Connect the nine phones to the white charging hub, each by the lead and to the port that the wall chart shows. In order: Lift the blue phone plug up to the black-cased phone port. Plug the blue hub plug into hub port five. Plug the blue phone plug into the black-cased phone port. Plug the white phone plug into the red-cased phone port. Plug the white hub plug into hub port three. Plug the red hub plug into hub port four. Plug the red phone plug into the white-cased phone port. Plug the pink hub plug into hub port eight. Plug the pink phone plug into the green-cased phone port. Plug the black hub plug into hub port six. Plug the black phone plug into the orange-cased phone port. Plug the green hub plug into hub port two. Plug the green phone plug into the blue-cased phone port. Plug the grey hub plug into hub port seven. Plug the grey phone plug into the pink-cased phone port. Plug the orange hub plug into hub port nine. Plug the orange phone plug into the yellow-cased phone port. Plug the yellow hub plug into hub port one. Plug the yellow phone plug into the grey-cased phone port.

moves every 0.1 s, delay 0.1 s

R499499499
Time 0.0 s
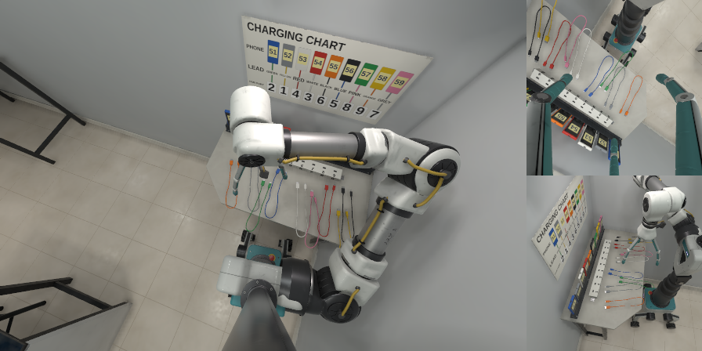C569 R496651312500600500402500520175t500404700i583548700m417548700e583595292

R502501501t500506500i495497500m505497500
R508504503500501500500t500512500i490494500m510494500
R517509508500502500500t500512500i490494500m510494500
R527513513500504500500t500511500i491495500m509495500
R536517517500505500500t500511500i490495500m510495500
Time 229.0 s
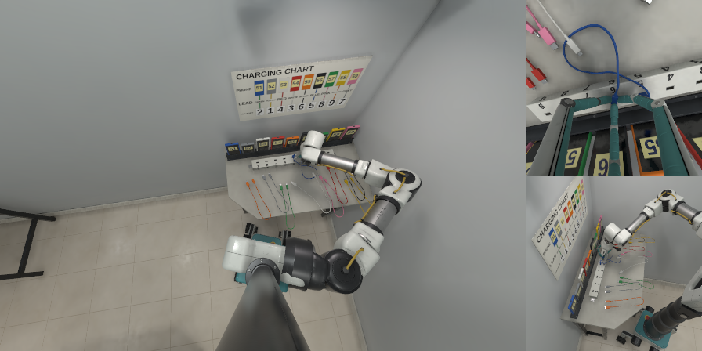C569 R560763383503597524419488557009t500489699i510507699m492505698e620666304

Rt500499500i501500500m499500500
Rt500498500i501500500m499501500
Ri502500500m498501500
Rt500498500i502501500
Rm499501500
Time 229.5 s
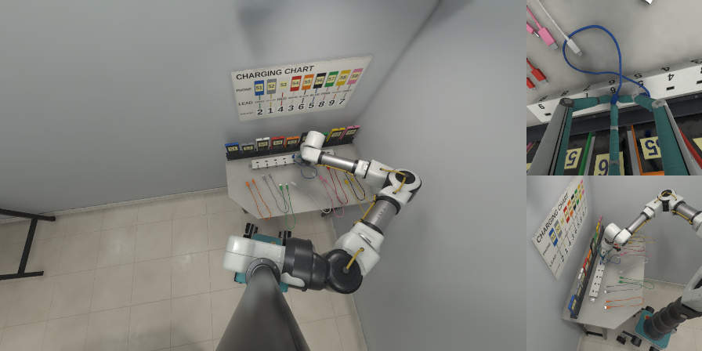C569 R560763383502597524419488557013t500486700i512509699m490506698e620666304

hold
hold
R499497499
R499496498
R499495498
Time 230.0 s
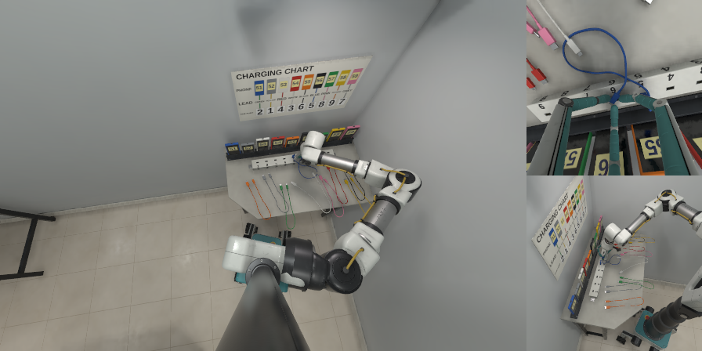C569 R560763383502597524419488557016t500485699i513509699m490506698e620666304

R499495498t500499500i500499500m499500500
Ri501499500m498501501
R499497499t500499500m497502501
Rt500499500
hold
hold
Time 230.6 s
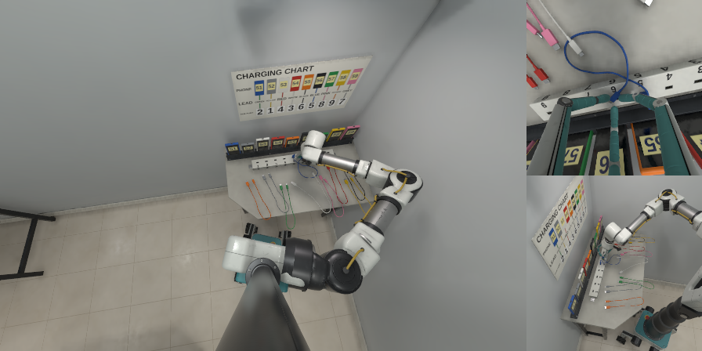C569 R560761383502597524419488557019t500483700i514509699m487508699e621665303

R498497499
R498494499500501500500t500501500i499499500
R498490499499503500500i500499500m499500501
R499488499498507501500e499493502
R499487499497514502500e496493505
R498487500495521503500e494494507
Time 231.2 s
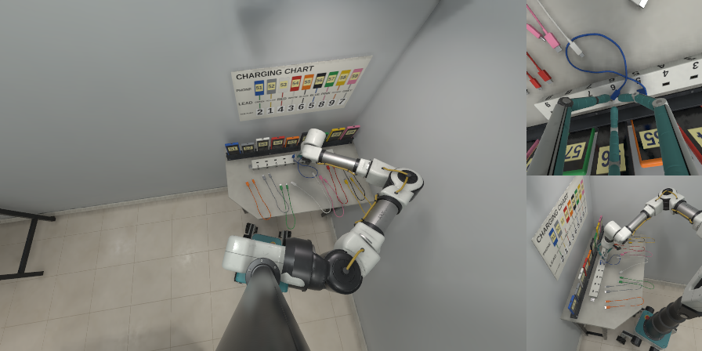C569 R560759383503597523422488561019t500484699i513508699m486508700e621664304

R498487500494527503500e492495509
R498487500494529503500
R498487500494530502500
R498488499494528501500
R498490500495523501500
